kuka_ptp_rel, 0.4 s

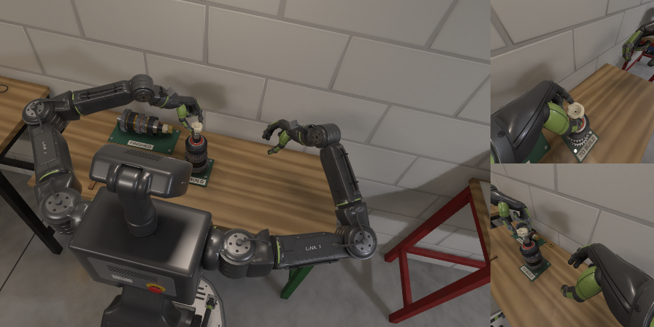R joints 85 72 -60 105 111 -69 24, 449 -242 1061, -16 48 -86, 93 36 2, 46, tips 15 17 124, 24 77 125, 6 77 126, -10 41 66, -21 39 60. L joints 95 41 -78 106 92 -57 54, 474 16 1039, -22 -48 -85, -92 40 1, 19, tips 16 -23 124, 15 -69 125, 7 -45 62, -10 -43 56, -22 -41 51. Torso joints 342. Base. Camera -280 -214 1895, 60 3 -80, 20 -97 12

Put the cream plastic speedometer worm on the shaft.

R: GRIP(45.8)
L: PTP_REL {A1 -0.55, A2 0.29, A3 -0.19, A4 0.31, A5 -0.43, A6 0.44, A7 -0.09}
L: GRIP(3.9)
